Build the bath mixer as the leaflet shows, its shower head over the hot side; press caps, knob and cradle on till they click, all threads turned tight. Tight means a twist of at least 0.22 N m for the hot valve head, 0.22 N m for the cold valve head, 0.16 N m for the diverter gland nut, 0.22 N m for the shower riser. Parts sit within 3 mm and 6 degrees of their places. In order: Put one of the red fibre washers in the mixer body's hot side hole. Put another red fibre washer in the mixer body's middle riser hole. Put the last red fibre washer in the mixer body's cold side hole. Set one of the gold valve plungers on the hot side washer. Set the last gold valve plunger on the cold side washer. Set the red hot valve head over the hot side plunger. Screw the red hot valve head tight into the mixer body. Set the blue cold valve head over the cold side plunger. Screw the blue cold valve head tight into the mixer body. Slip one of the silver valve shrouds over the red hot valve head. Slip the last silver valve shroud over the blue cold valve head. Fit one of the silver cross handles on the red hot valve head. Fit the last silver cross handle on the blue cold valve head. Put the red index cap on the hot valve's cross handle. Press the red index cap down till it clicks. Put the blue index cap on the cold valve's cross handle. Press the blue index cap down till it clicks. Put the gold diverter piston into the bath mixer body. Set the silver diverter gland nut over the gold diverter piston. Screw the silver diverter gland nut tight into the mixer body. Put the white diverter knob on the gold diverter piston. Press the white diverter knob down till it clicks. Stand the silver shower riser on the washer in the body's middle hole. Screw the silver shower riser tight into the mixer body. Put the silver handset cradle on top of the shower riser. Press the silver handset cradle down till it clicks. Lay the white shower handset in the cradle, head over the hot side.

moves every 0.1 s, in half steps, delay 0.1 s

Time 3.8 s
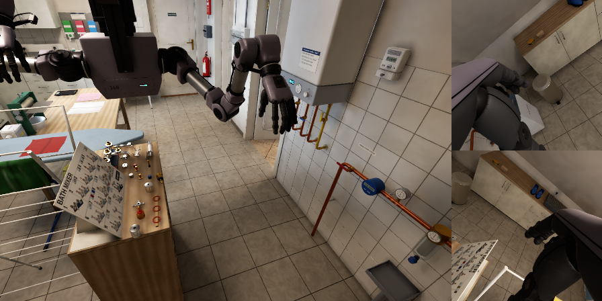C535 R331552428500600500533500406096t515488623i526605624m505606625r484606622l460602603e255547452 L535577400500600500467500595096t515512623i526395624m505394625r484394622l460398603e500593462

hold
B500501499
B501506496
R500500500 B501513491
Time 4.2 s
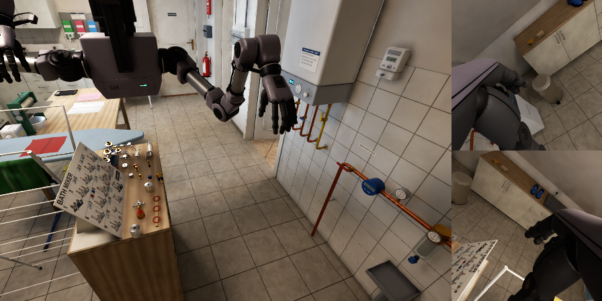C535 R331552429500600500532500405096t515488623i526605624m505606625r484606622l460602603e255547453 L535577400500600500468500595096t515512623i526395624m505394625r484394622l460398603e501593462

B502522485
B503529479
B504536474
B505542470
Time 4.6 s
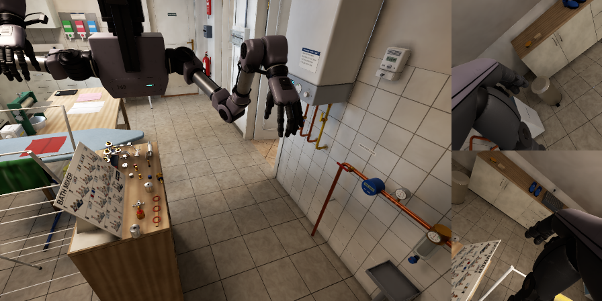C535 R337552433500600500528500404096t515488623i526605624m505606625r484606622l460602603e261547460 L539577395500600500472500596096t515512623i526395624m505394625r484394622l460398603e507593459

B506549465
B507555461
B508559458
B508564454
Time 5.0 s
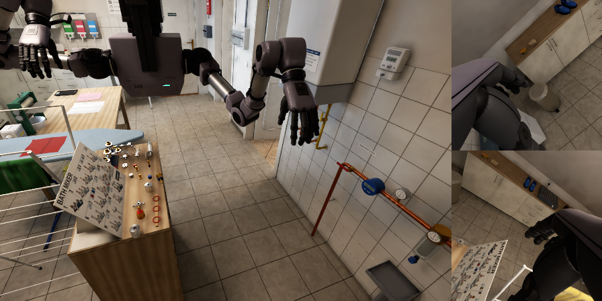C535 R352552444500600500516500401096t515488623i526605624m505606625r484606622l460602603e282547481 L549577382500600500484500599096t515512623i526395624m505394625r484394622l460398603e526593448

B509566453
B509570450
B510572449
B510574447
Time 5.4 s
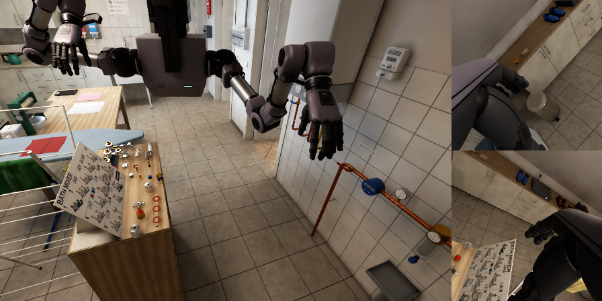C535 R373552455500600500502500400096t515488623i526605624m505606625r484606622l460602603e308547501 L558577365500600500498500600096t515512623i526395624m505394625r484394622l460398603e545593434

B511574447
B511574447
B510573448
B509571449
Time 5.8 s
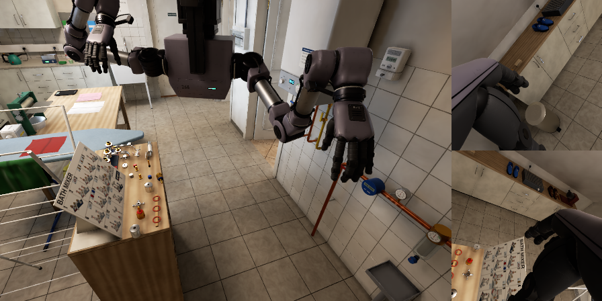C535 R396552462500600500486500401096t515488623i526605624m505606625r484606622l460602603e339547519 L565577345500600500514500599096t515512623i526395624m505394625r484394622l460398603e563593415

B509566453
B509563455
B508560457
B506554461
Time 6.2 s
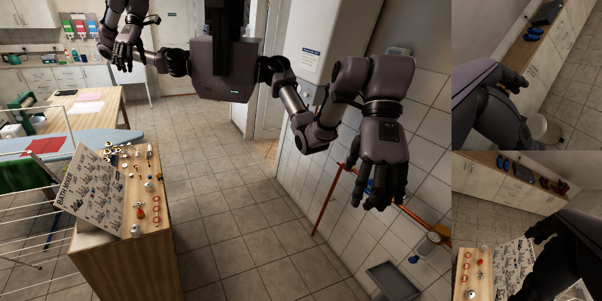C535 R417552466500600500473500404096t515488623i526605624m505606625r484606622l460602603e368547529 L569576327500600500527500596096t515512623i526395624m505394625r484394622l460398603e576593397

B506549464
B505544469
B504536475
B503529479
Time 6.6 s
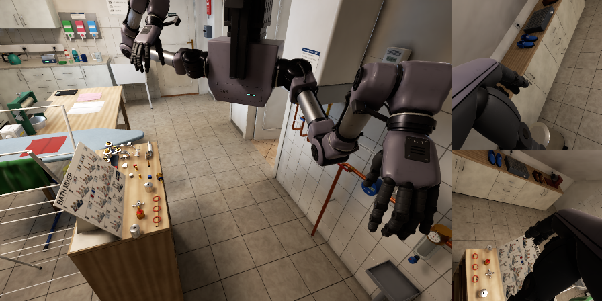C535 R432552467500600500464500407096t515488623i526605624m505606625r484606622l460602603e389547535 L570576315500600500536500593096t515512623i526395624m505394625r484394622l460398603e583593384

B503522484
B502515489
L500500500 B501507495
hold
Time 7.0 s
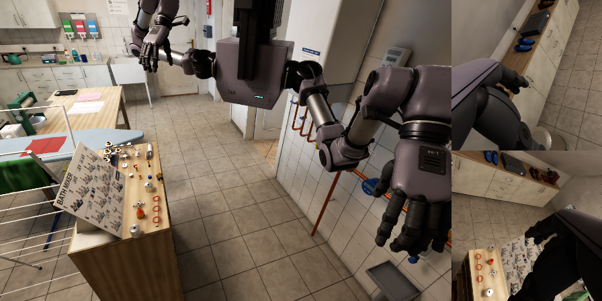C535 R437552467500600500461500408096t515488623i526605624m505606625r484606622l460602603e396547536 L570576310500600500539500592096t515512623i526395624m505394625r484394622l460398603e586593379

hold
hold
hold
E496498
E476489
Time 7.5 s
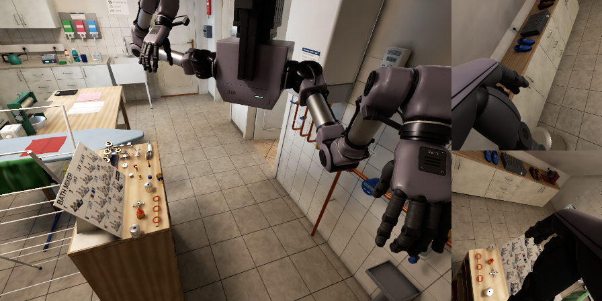C535 R437552467500600500461500408096t515488623i526605624m505606625r484606622l460602603e397547536 L570576310500600500539500592096t515512623i526395624m505394625r484394622l460398603e586593379

E445475
E415461
E402455
E410458
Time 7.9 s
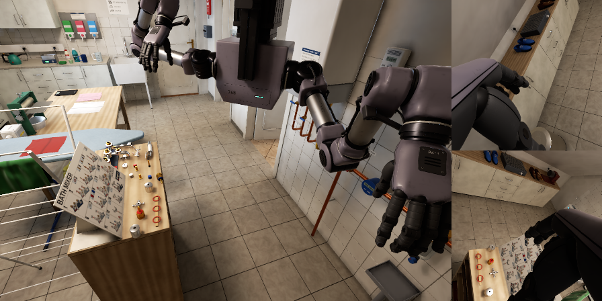C535 R437552467500600500461500408096t515488623i526605624m505606625r484606622l460602603e397547536 L570576310500600500539500592096t515512623i526395624m505394625r484394622l460398603e586593379

E439471
hold
hold
hold
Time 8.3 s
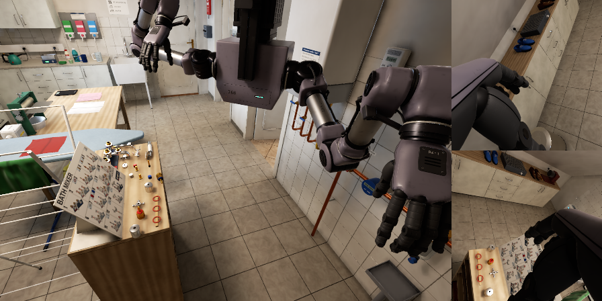C535 R437552467500600500461500408096t515488623i526605624m505606625r484606622l460602603e397547536 L570576310500600500539500592096t515512623i526395624m505394625r484394622l460398603e586593379

hold
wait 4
R503502495499500496500
R507504489501498492500
R510504484502496486500
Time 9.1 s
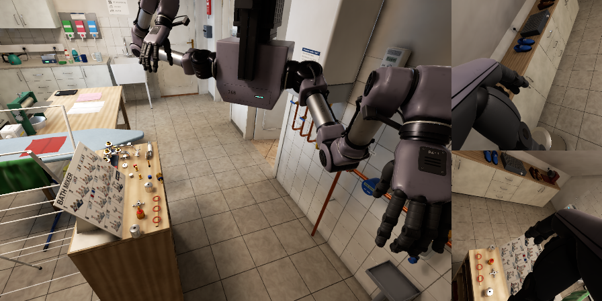C535 R437552467501600500461500408096t515488623i526605624m505606625r484606622l460602603e397548536 L570576310500600500539500592096t515512623i526395624m505394625r484394622l460398603e586593379

R513506480502496482500
R517506473501496476500
R520508471502496471500
R526508466503496465500
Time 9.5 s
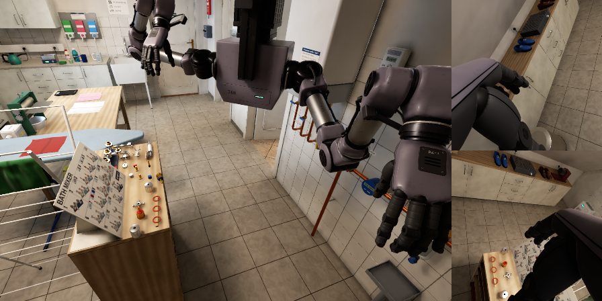C535 R441553462516599501465507407096t515488623i526605624m505606625r484606622l460602603e394550531 L570576310500600500539500592096t515512623i526395624m505394625r484394622l460398603e586593378

R527510462505496461500
R529510460504498455500
R530510455505500451500e483552450
R530510451508502444500e491548465
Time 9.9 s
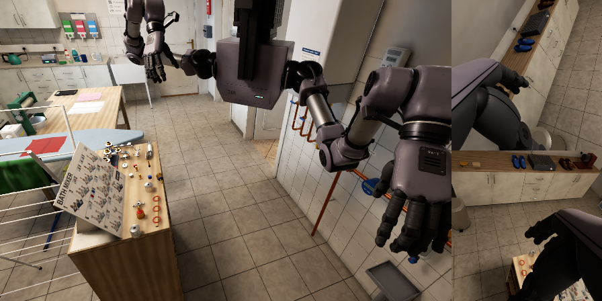C535 R448555454545589505471520406096t515488623i526605624m505606625r484606622l460602603e391558523 L570577310500600500539500592096t515512623i526395624m505394625r484394622l460398603e586593379

R526510452512506440500e496546474
R523510446515510433500e498562470
R516510443517514431500e503566475
R508514440520518429500e507572479
